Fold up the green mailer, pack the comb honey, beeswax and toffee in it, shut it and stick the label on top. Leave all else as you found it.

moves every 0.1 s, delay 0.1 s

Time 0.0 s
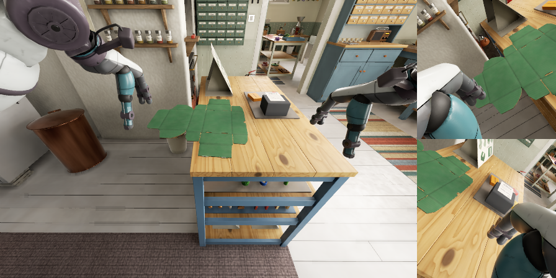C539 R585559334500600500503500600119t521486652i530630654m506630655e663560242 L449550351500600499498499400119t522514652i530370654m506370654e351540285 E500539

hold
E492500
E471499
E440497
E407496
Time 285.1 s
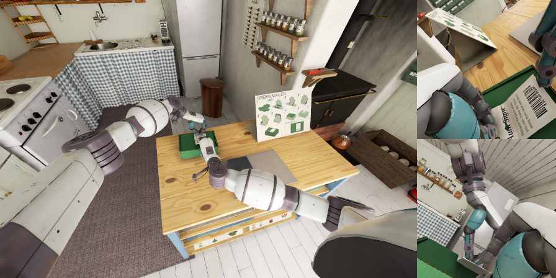C545 R495655397485566573489425565008t521538653i524578655m509554593e610628290 L486661428509600502404509475000t525447651i530429654m506430654e420582323 E487545

Lt494513504
R501502501 Lt493514503
R500503501 Lt493515503
Lt493516503
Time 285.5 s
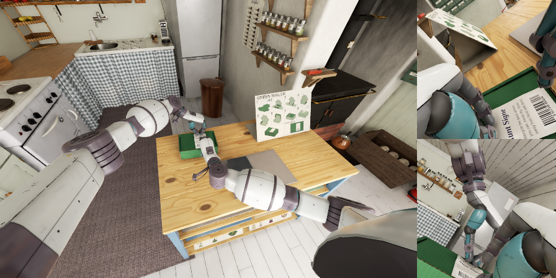C545 R495655397485566573490425565008t521538653i524578655m509554593e610628290 L487661428509600502404510475000t524449652i530429654m506430655e420582323 E487545

Lt492516504
Lt492517504
R504500501499499500500 L495508501t492518504
R519494497495493498500 L495504501t491519503
R534487495491488497500 L495500501t493518503
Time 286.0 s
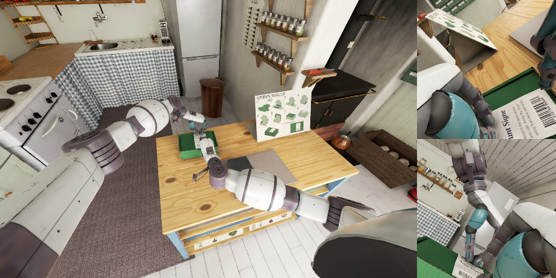C545 R495655397485567573489425566008t521538653i524578655m509554593e611628290 L487661428509600502404510475002t521451653i530429654m506430655e420582323 E487545

R542483494489485496500 L497495500e495494500
R542483495489485496500 L500492497500501500500t498510501e492493500
R538482499491484496500 L504493486500502500500t501501500e482497495
R532485504492484496500 L506501475499503500500t505490498e475503491
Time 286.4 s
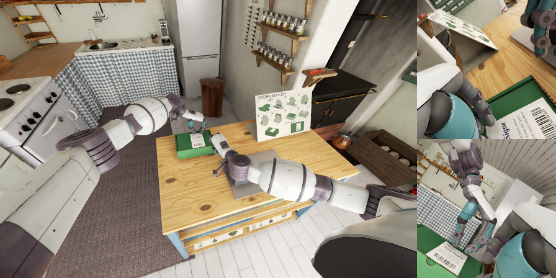C545 R512648392475577558470437572008t521538653i524578655m509554593e637601291 L486657427509600502403509476019t515468655i530429654m506430655e414580322 E487545

R523487507494486497500 L506502476t506487498e477503491
R515490508496489498500e516458510 L505499483500502499500e485501493
R512492509497491499500e511457515 L505501485t502494499
R513493509497492498500e509457516 L505502485499502499500
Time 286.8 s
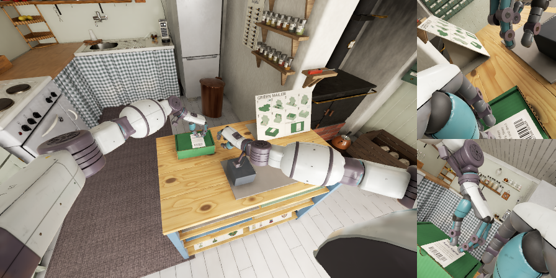C545 R521643395469582548455443569008t521538653i524578655m509554593e646583295 L489657418509600502403509479007t521456653i530429654m506430655e407580319 E487545

R514494508497492498500e507459514 L503507489
R514494508497492498500e506461513 L501511495
R513492510497491498500e504464511 L500513498
R513493509497491498500e502468510 L501515498
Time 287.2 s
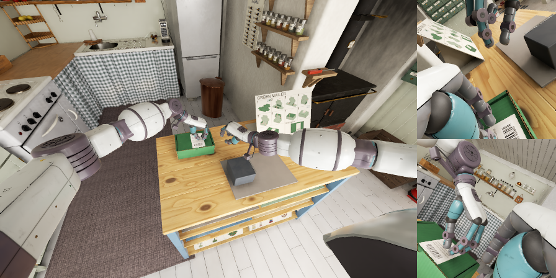C545 R526640398466584542446446565008t521538653i524578655m509554593e649567300 L490660414509600502402509480005t521454653i530429654m506430655e406582318 E487545

R514491511497490498500e501468509 L500510500
R517492511497489497500e500468510
R517490513497488497500 Lt500502501
R519489516496487496500 L501501500500500500500
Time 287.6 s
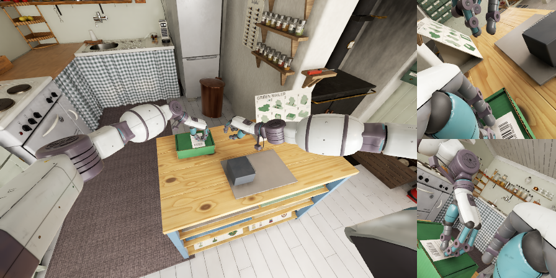C545 R532636402463587534435450557008t521538653i524578655m509554593e649555304 L490662415509600501402509480003t521453653i530429654m506430655e406583319 E487545

R522485519495484496500 L501491500
R524482521495483496500e495486509 L502488489t502503501
R524481519496482495500e493497508 L505490472t501501500
R517488511497487496500e493502508 L505506469
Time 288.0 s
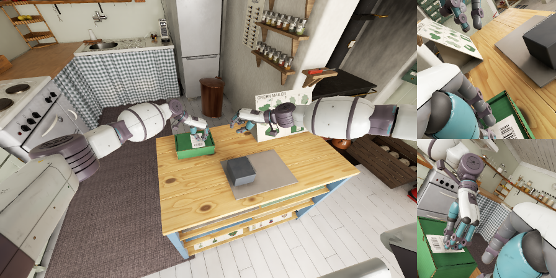C545 R542630407462590520421457544008t521538653i524578655m509554593e647549305 L490658410509600502402509480006t522455654i530429654m506430655e399580315 E487545

R508494505e496501504 L502518482t500499500
Re498501503 L501520495
R499501502499500500500
L501508501
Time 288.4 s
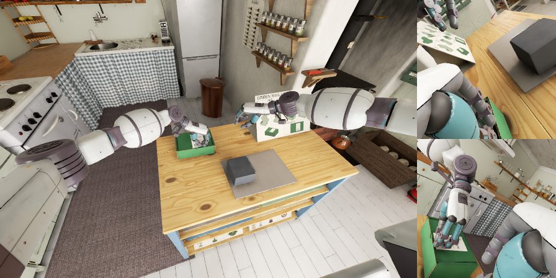C545 R545627410463592515417460538008t521538653i524578655m509554593e647550308 L491662405509600502402509480004t523454653i530429654m506430655e398583315 E487545

Lt498501500
R500500502
Lt497502500
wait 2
Li500501500
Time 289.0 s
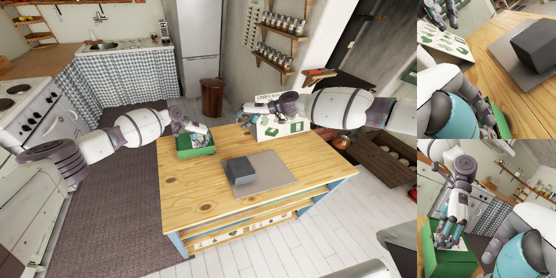C545 R545628410463592515416460538008t521538653i524578655m509554593e646550308 L491662405509600501402509480004t522454653i530429654m506430655e398583315 E487545

R500500503
Lt497502501
hold
R500500502 Lt497503501
hold
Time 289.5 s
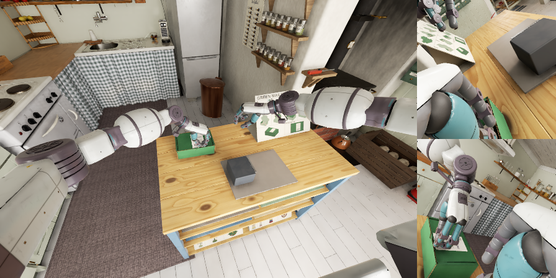C545 R545627410463592515416460538008t521538653i524578655m509554593e646550308 L491662405509600501402509480004t522454653i530430654m506430655e398583315 E487545

L500501501t497505500i500497500m500498499
L500481500t497510500i500494500m500494500
L494460500t498515500i500491500m500491500e483477499
R500498500 L480451498501498499500t501512500i500489500m500489500e472472493
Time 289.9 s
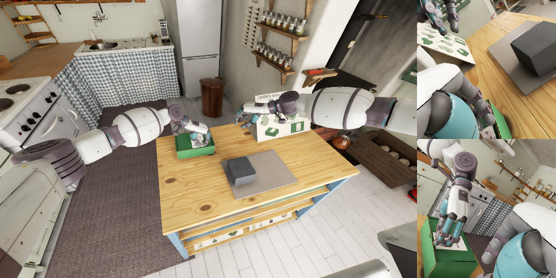C545 R545627410463592515417460538008t521538653i524578655m509554593e646549307 L491654403509600502402509480018t519462653i530425654m506424654e394578313 E487545

L465461493500496498500t502509500i500489500m500489500e464480484
L453476490500494497500t502508500i500489500m500489500e460490477
L448480493500494496500t501505500e459492473
L446482494500494496500e462493471
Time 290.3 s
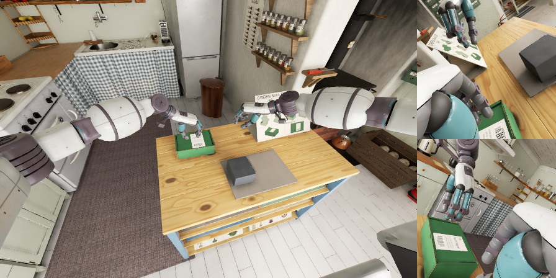C545 R545627410463592515417460538008t521538653i524578655m509554593e647549308 L473640402512599504405513473042t521473653i530411654m506411654e378571306 E487545

L447485492500494497500e465495470
L447483492500493497500e466495469
L447482492500493497500e469493470
L447485492500494497500e471494470
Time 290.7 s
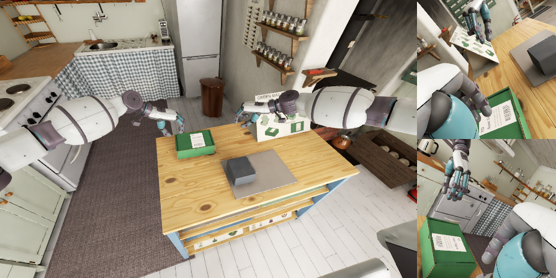C545 R545627410463592515416460538008t521538653i524578655m509554593e646550308 L451632399516599506408517464044t521474653i530410654m506410654e363568294 E487545

L454486494500495497500e476495474
L473492497500497498500e487497485
Le497499495
hold
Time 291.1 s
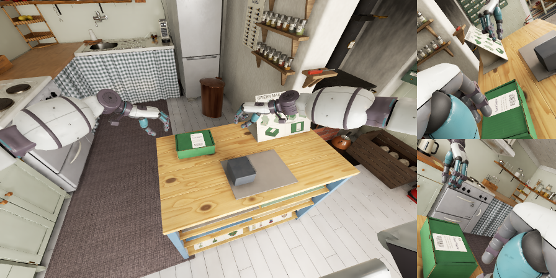C545 R545627410463592515416460538008t521538653i524578655m509554593e647550308 L439628398519598508411520459044t521474653i530410654m506410654e356567286 E487545

hold
hold
hold
hold
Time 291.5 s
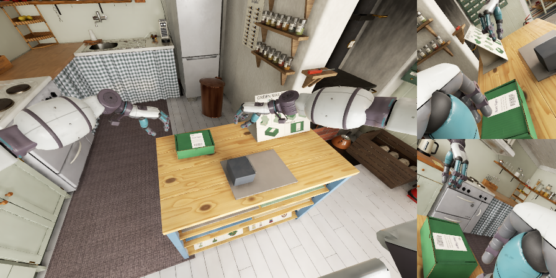C545 R545627410463592515416460538008t521538653i524578655m509554593e646550308 L439628398518598508411520459044t521474653i530410654m506410654e356567287 E487545

hold
hold
hold
L500500500
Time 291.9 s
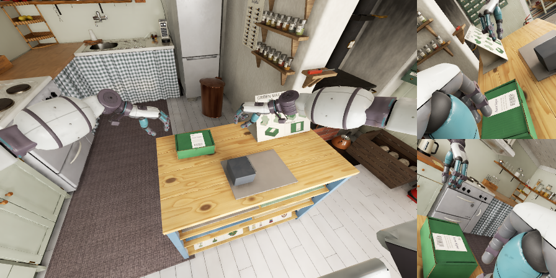C545 R545627410463592515416460538008t521538653i524578655m509554593e646550308 L439628398518598508411520459044t521474653i530410654m506410654e356567287 E487545

hold
hold
hold
hold
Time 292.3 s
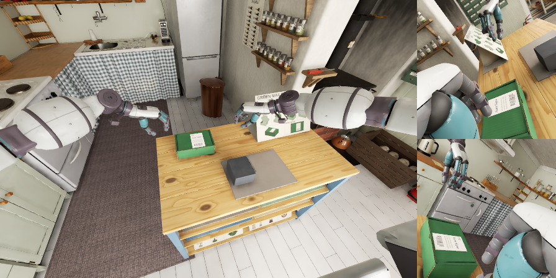C545 R545627410463592515416460538008t521538653i524578655m509554593e646550308 L439628398518598508411520459044t521474653i530410654m506410654e356567287 E487545

hold
hold
hold
hold
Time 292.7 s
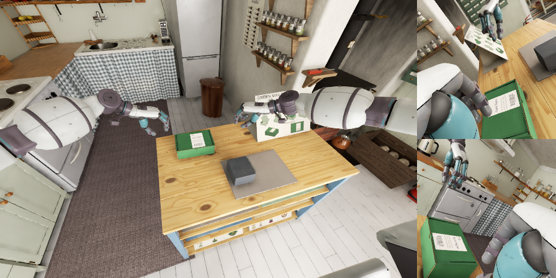C545 R545627410463592515416460538008t521538653i524578655m509554593e646550308 L439628398518598508411520459044t521474653i530410654m506410654e356567287 E487545

done
